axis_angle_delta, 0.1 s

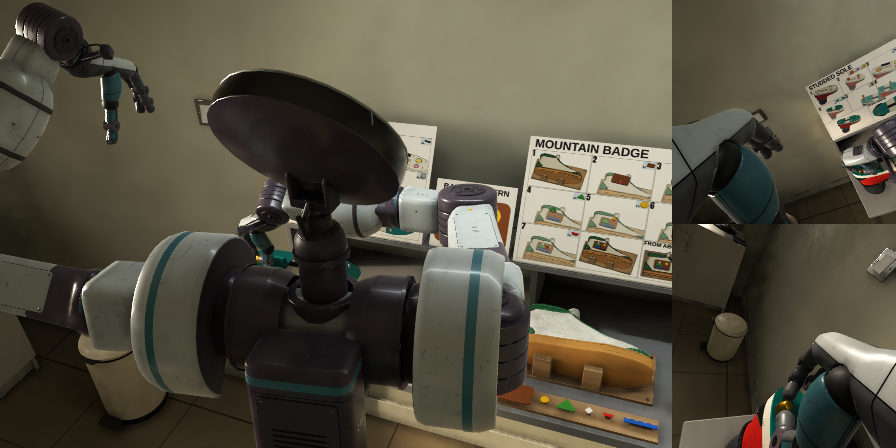R 621 377 211, 0 0 -100, 68 73 1, 6, tips 24 39 133, 27 75 135, 9 56 79. L 454 521 681, 0 0 -100, -100 0 0, 119, tips 21 14 152, 30 -130 154, 6 -130 154. Base. Camera -634 -244 1216, 79 26 -56, 24 -96 -10

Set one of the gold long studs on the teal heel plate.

right position: 0.0 -0.1 0.4; rotation: -0.06 -0.11 0.99 0.8; gripper: 0.6; thumb: 0.0 0.0 0.0; index: 0.0 0.1 0.0; middle: 0.0 0.0 0.3
left position: 0.0 0.0 0.0
base: 0.0 0.0 0.0
